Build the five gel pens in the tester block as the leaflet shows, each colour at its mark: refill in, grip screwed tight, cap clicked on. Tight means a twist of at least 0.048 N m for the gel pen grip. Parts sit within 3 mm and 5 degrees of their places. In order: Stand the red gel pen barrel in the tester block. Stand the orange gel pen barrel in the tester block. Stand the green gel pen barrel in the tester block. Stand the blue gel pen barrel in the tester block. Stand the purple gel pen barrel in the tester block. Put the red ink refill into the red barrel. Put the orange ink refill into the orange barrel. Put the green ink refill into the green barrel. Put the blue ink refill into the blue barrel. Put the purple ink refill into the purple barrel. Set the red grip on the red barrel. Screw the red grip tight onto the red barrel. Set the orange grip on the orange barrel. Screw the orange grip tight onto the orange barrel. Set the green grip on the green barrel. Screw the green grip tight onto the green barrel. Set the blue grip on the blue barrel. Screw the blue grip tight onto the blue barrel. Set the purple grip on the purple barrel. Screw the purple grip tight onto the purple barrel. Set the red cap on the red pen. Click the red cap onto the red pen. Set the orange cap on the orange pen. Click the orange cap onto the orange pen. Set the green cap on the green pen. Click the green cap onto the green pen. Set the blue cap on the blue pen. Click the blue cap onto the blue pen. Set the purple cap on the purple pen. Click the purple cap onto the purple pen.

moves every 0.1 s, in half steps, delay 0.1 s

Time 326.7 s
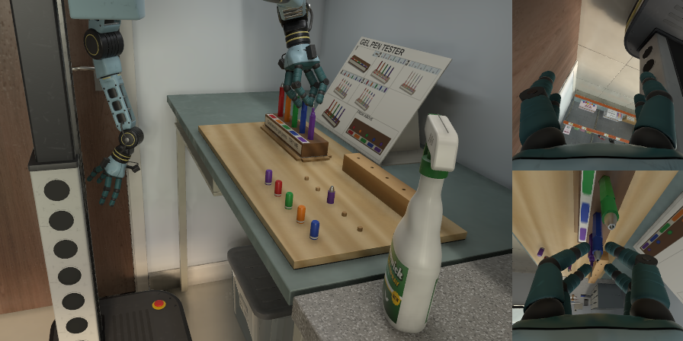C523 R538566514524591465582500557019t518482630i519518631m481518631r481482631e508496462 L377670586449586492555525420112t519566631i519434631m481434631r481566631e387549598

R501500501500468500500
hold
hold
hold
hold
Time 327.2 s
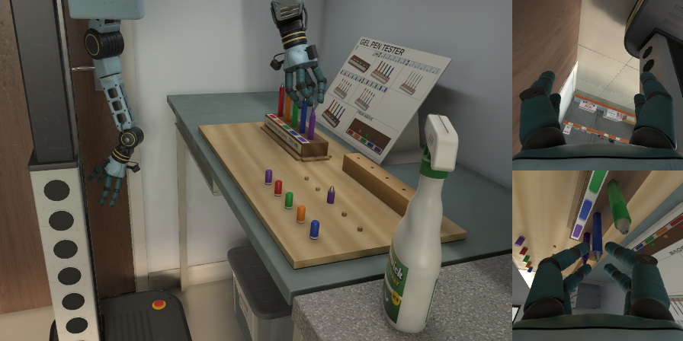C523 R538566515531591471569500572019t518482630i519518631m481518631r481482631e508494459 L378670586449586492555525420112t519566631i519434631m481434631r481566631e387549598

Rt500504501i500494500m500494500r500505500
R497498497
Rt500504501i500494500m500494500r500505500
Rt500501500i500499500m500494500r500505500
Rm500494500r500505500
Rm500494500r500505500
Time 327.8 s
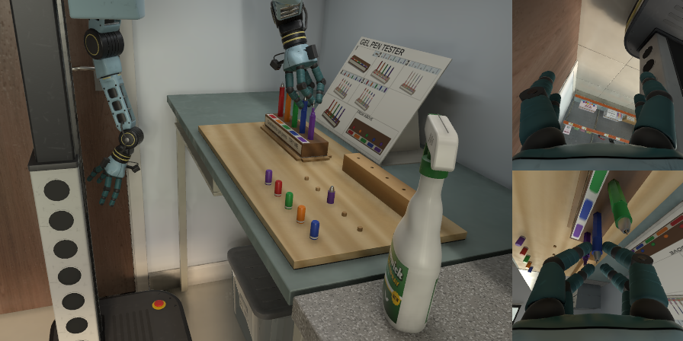C523 R538566515530591471570500572013t518485632i519514632m481510631r481489631e508494459 L378670586449586492555525420112t519566631i519434631m481434631r481566631e387549598

Ri500499499m500495500r500505500
Rt500502500i500497499m500498500
Rt500507497i500489496m500492496r500508496
Rt500513494i500481491m500484490r500516491
Rt500516493i500476488m500478487r500521488
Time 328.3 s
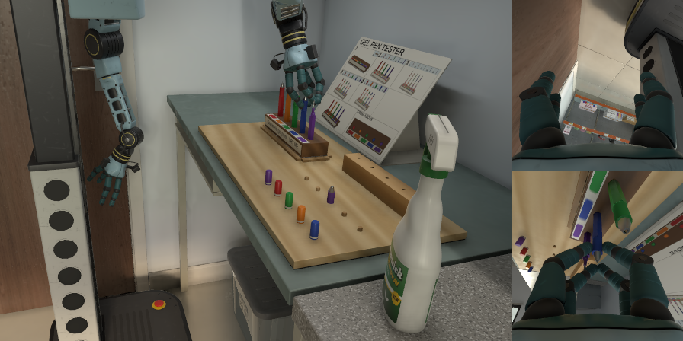C523 R538566515530591471570500572010t518487631i519513631m481505631r481493631e508494459 L378670586449586492555525420112t519566631i519434631m481434631r481566631e387549598

Ri500476488r500520488
R496498498500514500500t500514494m500480488
R494498497500538500500
R493498495500562500500
R493498495500578500500
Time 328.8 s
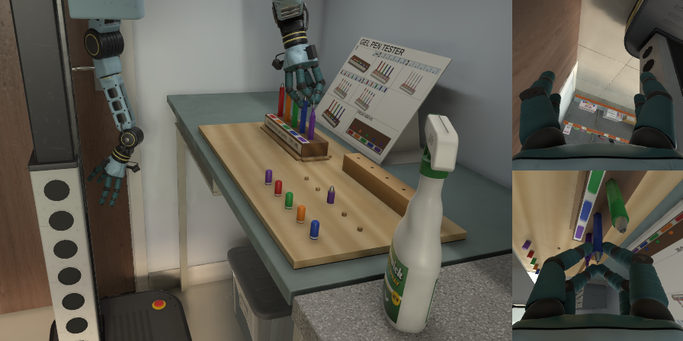C523 R538566515527591467577500563008t518488630i519512631m481505630r481494630e508494460 L378670586449586492555525420112t519566631i519434631m481434631r481566631e387549598

R493498495500580500500t500509496i500483492m500486492r500513493
R492498497500570500500t500506498i500489496m500492496r500507496e500512527
R492498497500552500500e502504523
R494498497499530499500r500508496
Rm500491496
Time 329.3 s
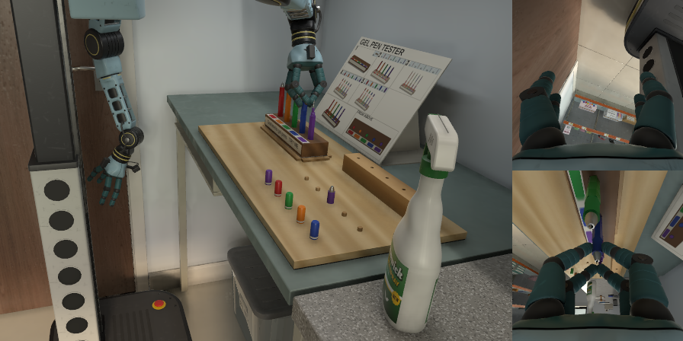C523 R536566514508591458598500519009t518487631i519512631m481505630r481493630e508497467 L378670586449586492555525420112t519566631i519434631m481434631r481566631e387549598

hold
R497500497500502500500
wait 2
Rt501505498i500492497m500493497r500506497
Rt500502499i500497499m500498499r500502499
Rt500499500i500501500m500501500r500499500
Rt500497500i500503500m500503500r500497500
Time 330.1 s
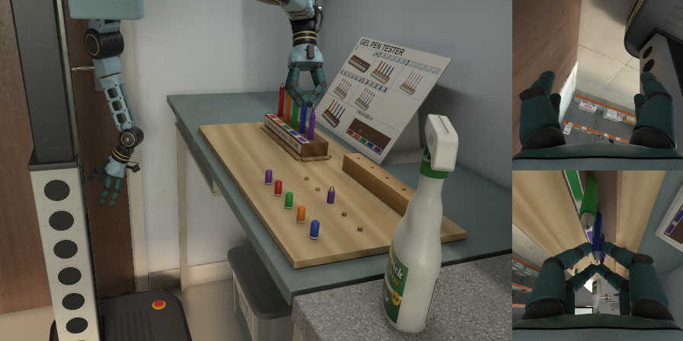C523 R536566514507590458599500517010t518487631i519513631m481505631r481492630e508497467 L378670586449586492555525420112t519566631i519434631m481434631r481566631e387549598

Rt500495500i500505500m500505500r500495500
Rt500494500i500506500m500511500r500492500
Rt500498500i500503500r500493500
R497498500r500494500
R497498500500496500500
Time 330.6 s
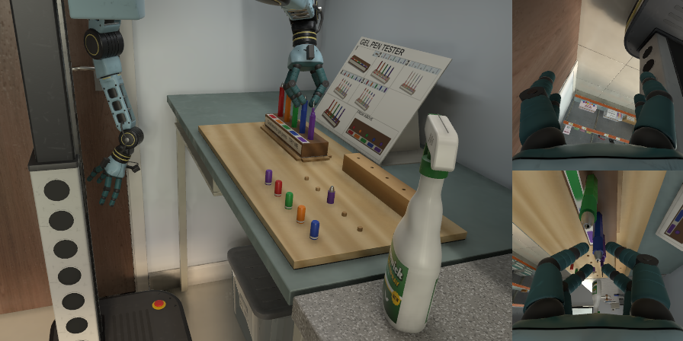C523 R536566514507590458599500517021t518481631i519519631m481515631r481484630e508497467 L378670586449586492555525420112t519566631i519434631m481434631r481566631e387549598

R500498500500480500500m500502500r500498501
R503498500500460500500
R504500502501432499500
R504500502500414500500
R503500503500416500500
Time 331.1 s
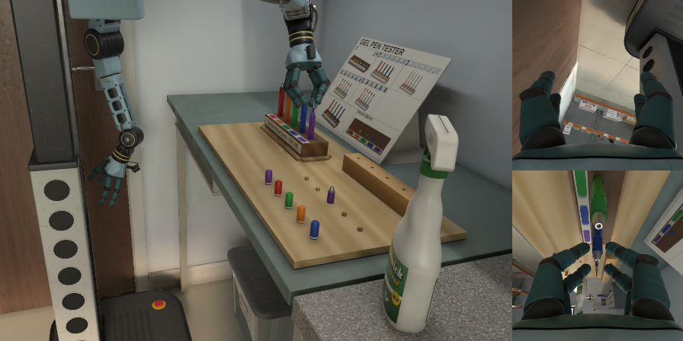C523 R537566514517591461591500541020t518482631i519519631m481518631r481482631e508497465 L378670586449586492555525420112t519566631i519434631m481434631r481566631e387549598

R501498501500432500500
R501498501500458500500
hold
hold
hold
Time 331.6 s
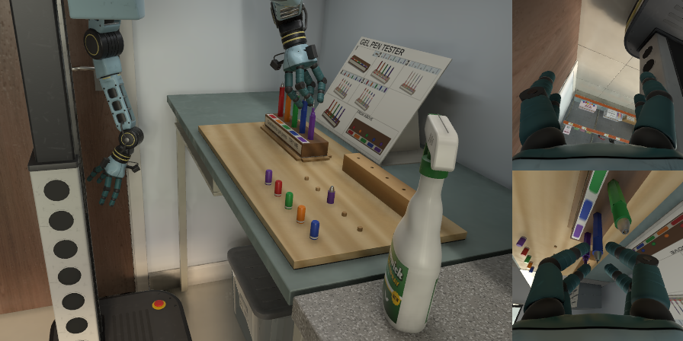C523 R538566515530590470570500571020t518482631i519519631m481518631r481482631e508495459 L378670586449586492555525420112t519566631i519434631m481434631r481566631e387549598

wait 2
Rt501505500i500495500m500496500r500506500
hold
Rt500505500i500495500m500496500r500506500
Rt500505500i500494500m500496500r500506500
Rt500499500i500499500m500496500r500506500
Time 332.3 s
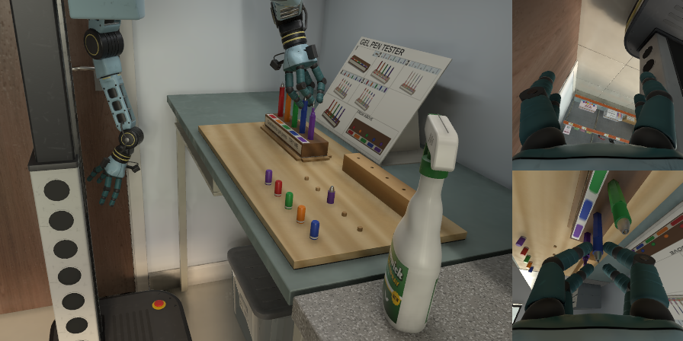C523 R538566515530590470570500571013t519486631i519515631m481515631r481487631e508495459 L378670586449586492555525420112t519566631i519434631m481434631r481566631e387549598

Rm500496500r500506499
Rt500499499m500496500r500506499
Rm500496500r500504500
Rm500496500
R499498499m500495500
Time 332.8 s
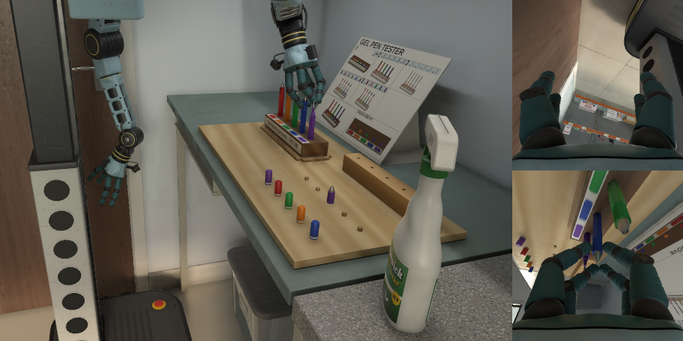C523 R538566515530590470570500571013t519485631i519514632m481510631r481495631e508495459 L378670586449586492555525420112t519566631i519434631m481434631r481566631e387549598

Ri500497499m500499499r500502499
Rt500506498i500489496m500491496r500511495
Rt500510496i500482492m500485492r500517491
Rt500508497i500487494m500488494r500513493
R499500499500504500500t500508497m500487494r500513493
R494498497500524500500i500487495e502500514
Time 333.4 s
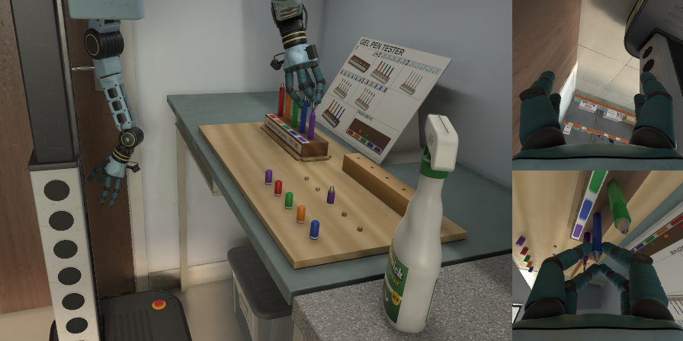C523 R538566515530590470570500571009t519486630i519512631m481508631r481496631e508495459 L378670586449586492555525420112t519566631i519434631m481434631r481566631e387549598

R493498495500550500500r500513493
R493498495500572500500t500509497r500514493
R492500497500580500500t500506498i500490496m500490495r500510495
R492498494500576500500t500506498i500489496m500489495r500511495
R492500494500562500500i500490496m500490495r500510495
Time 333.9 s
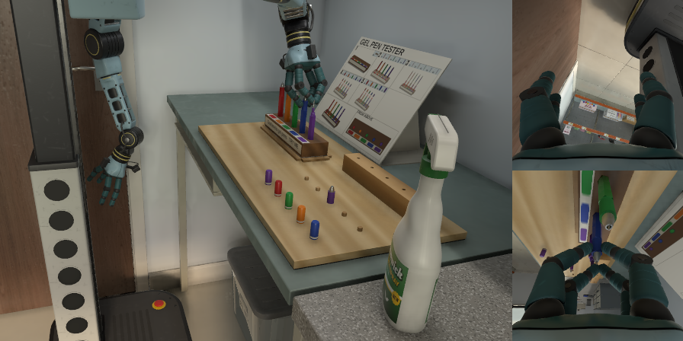C523 R537566514519591462590500544009t518487630i519512631m481508631r481496631e508496464 L378670586449586492555525420112t519566631i519434631m481434631r481566631e387549598

R493498495500540500500
Rm500490496
hold
Ri500489496m500489495r500511494
Rt500508497i500487495m500487494r500513493
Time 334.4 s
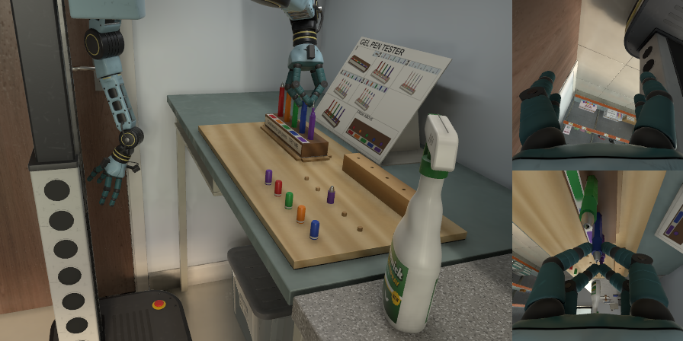C523 R536566514507591458598500518009t518487630i519512631m481508631r481496631e508498466 L378670586449586492555525420112t519566631i519434631m481434631r481566631e387549598

Rt500510496i500485493m500485492r500515491
Rt500505498i500492497m500492496r500508496
Rt500499500i500501500m500501500r500499500
Rt500497500i500502500m500503500r500498500
Rt500495500i500504500m500504500r500496500
Rt500493500i500506500m500509500r500488500
R499500499t500495500i500505500r500487500
